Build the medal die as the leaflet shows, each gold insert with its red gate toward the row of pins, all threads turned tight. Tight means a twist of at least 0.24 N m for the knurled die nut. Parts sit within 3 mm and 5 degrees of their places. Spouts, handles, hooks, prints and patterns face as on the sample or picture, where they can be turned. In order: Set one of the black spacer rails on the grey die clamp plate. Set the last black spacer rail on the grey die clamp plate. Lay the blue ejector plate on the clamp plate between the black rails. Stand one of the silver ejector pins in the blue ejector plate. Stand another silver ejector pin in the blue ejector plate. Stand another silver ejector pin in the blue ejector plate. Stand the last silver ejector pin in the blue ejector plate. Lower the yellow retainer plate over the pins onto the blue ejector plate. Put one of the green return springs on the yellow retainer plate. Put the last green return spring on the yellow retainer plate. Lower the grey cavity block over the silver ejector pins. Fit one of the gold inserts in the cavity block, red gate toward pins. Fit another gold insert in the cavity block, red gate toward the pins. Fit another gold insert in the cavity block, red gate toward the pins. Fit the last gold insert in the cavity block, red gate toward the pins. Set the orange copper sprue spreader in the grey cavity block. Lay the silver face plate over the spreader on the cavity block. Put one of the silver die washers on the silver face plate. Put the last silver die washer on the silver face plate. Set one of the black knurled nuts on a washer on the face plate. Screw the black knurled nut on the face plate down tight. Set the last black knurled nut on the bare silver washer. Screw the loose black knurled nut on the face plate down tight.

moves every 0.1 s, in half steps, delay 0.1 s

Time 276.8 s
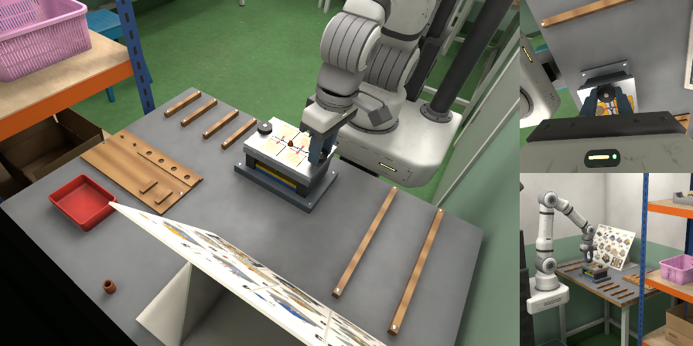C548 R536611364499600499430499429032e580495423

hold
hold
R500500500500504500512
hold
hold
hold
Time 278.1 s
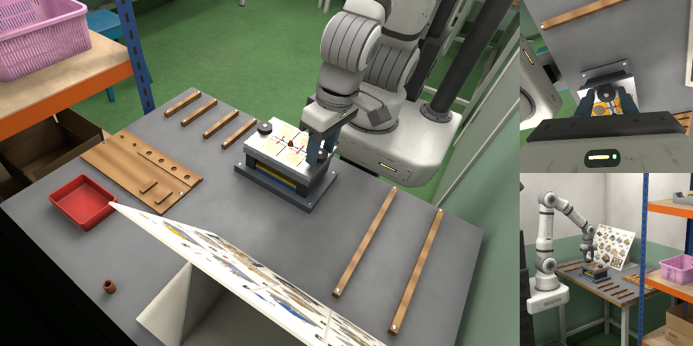C548 R536609363499600500428499431044e580495424

R490436508500500500540
R480430513500500500540
R472428520500500500534
R472438520
R479454515
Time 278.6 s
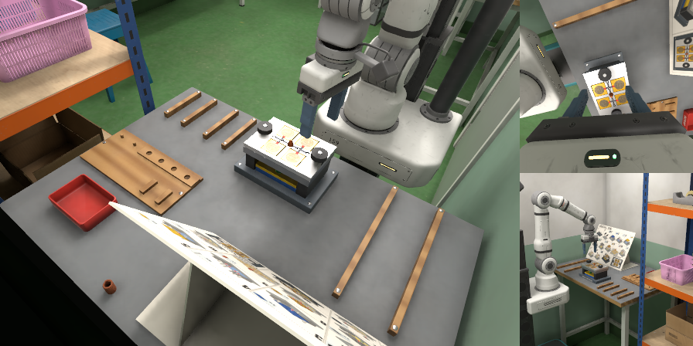C548 R532591367499600499428499431074e586494432

R490476508
hold
hold
hold
hold
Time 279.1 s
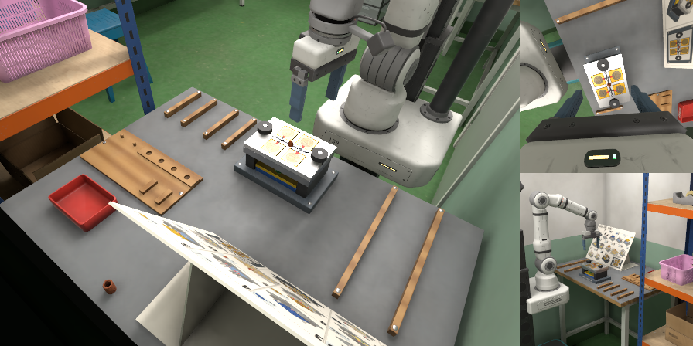C548 R529585369499600499428499431090e588494434

hold
hold
hold
hold
hold
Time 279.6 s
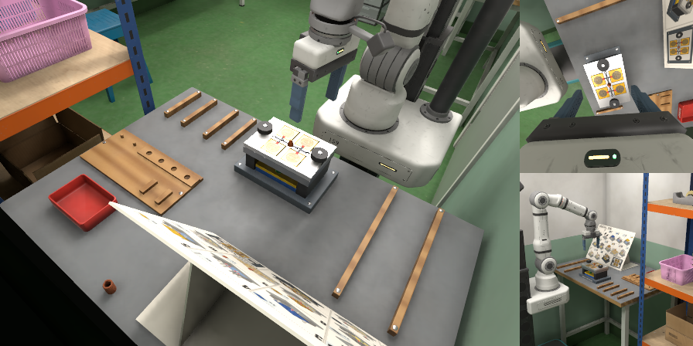C548 R529585369499600499428499431090e588494434

done
